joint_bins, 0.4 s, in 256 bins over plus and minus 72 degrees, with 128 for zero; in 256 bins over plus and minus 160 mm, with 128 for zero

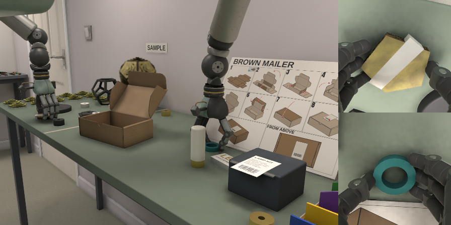R joints 77 53 -117 94 -52 -10 44, 460 -340 18, 0 1 -100, 8 100 1, 46, tips 0 -32 145, 23 25 146, 0 31 147, -23 26 146. L joints 79 66 -123 105 -49 -15 27, 385 391 26, 0 0 -100, 13 99 0, 76, tips 0 47 145, 23 -38 147, 0 -47 146, -23 -39 147. Torso joints 873. Base. Camera -326 -729 322, 80 56 -23, 57 -82 0

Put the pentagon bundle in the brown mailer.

128 128 128 128 128 128 128 63 128 128 128 128 128 128 128 128 128 128 128 128 136 135 132 137 116 129 131 125 128 128 128 128 128 128 128 128 128 128 128 128 128 128 128 128
